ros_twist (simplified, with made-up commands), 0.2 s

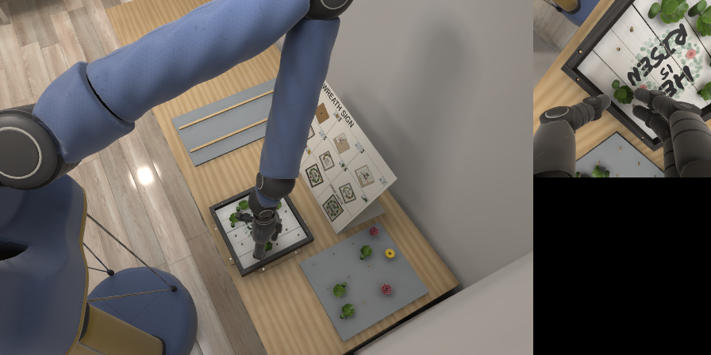R 67 -636 66, -5 -1 -100, 90 -43 -4, 35, tips 0 -29 176, 15 27 178, -15 28 178. Base. Camera -342 -615 1187, 50 -3 -87, -9 -100 -2

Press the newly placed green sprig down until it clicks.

twist: {linear: {x: -0.001, y: -0.002, z: -0.001}, angular: {x: 0.00, y: 0.00, z: 0.00}}
gripper: {position: 0.035}
thumb: {thumb_x: 0.000, thumb_y: 0.000, thumb_z: 0.000}
index: {index_x: 0.000, index_y: 0.000, index_z: 0.000}
middle: {middle_x: 0.000, middle_y: 0.000, middle_z: 0.000}
cmd_vel: {linear: {x: 0.000, y: 0.000}, angular: {z: 0.00}}
